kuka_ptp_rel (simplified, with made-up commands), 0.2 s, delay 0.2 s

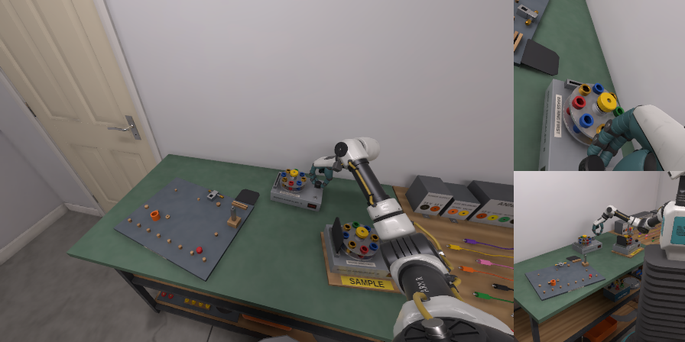R joints 29 46 83 59 -79 -23, 525 -484 1000, -1 1 -100, 95 32 0, 18, tips 15 29 124, 24 63 125, 6 61 125, -10 43 56, -22 42 51. Torso joints 409. Base. Head -22 38. Camera 75 -38 1524, 72 -29 -62, -38 -93 0

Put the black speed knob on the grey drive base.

PTP_REL {A1 -0.49, A2 -1.00, A3 -1.81, A4 -0.49, A5 1.63, A6 -1.60}
GRIP(2.9)
